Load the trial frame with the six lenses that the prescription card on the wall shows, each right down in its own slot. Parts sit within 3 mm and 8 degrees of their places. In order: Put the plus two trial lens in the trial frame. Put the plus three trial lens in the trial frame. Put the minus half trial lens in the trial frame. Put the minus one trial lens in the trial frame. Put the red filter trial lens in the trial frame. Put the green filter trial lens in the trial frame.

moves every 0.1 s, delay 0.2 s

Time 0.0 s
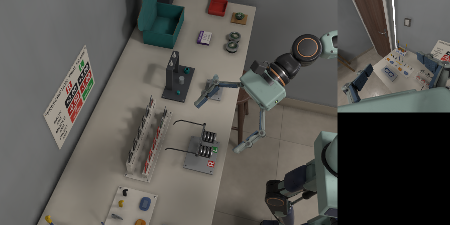C553 R530688374426550455441485579138e668636407

hold
Re500501505
Re500503513
Re500504518
Re499504519
R500501500e499504519
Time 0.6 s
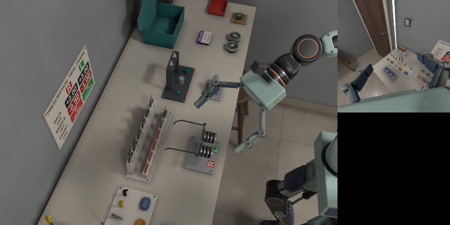C553 R530688374426550455441485579138e668637410

Re499505518
Re498505517
Re498505517
R498505501500501499460e496502510
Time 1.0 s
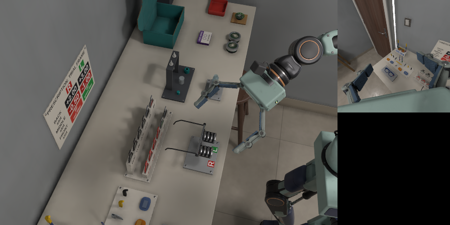C553 R530689374426550455441484579138e668639420

R496513502502503497460e493498497
R492525504504505494460
R486538507505508491460
R480546513506511489460
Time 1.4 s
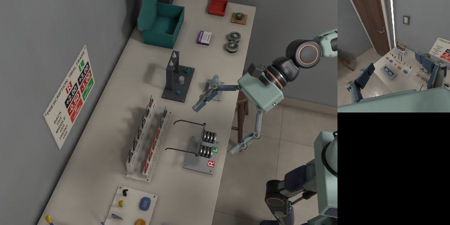C553 R528694375427555459443485581118e664638420

R477549518506513488460
R477546522505513488460
R476543526504513489460
R474540530503513490460
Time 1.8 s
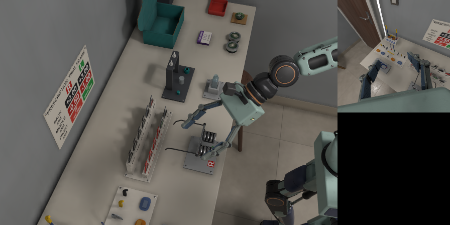C553 R519715382432570477456487589081e648632403

R473538531502513491466
R473536533502514491500
R473534535501514492500
R473533535500514493500
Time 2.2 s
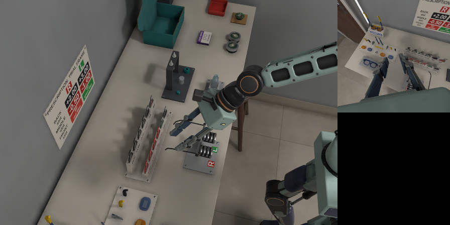C553 R507732395441580492473489596033e625633386

R472533536499514493500
R471531536499514494500
R471531538498515495500
R472530536497515496500
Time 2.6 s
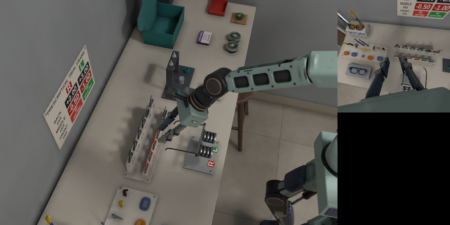C553 R495746411450586503492492599033e601643378

R471529536497515497500e452538497
R472528534497515497500e455540499
R473527530496514498500e461538505
R479521524497511499500e472530509
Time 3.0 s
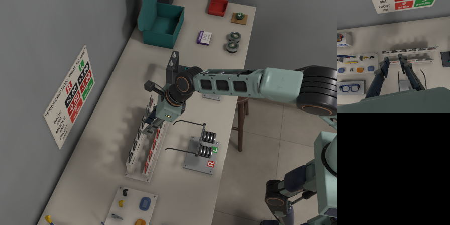C553 R483760427457590509514497599033e580659377

R486514516499506500500
R492507508
R495504504
R497501502
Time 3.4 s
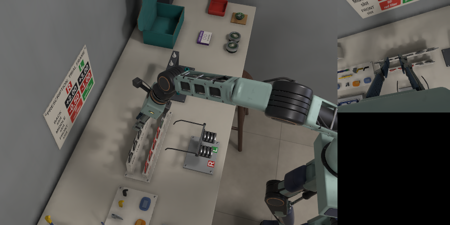C553 R476767434460591510525500597033e571669380

R499500501
hold
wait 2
R503506501
R505513503
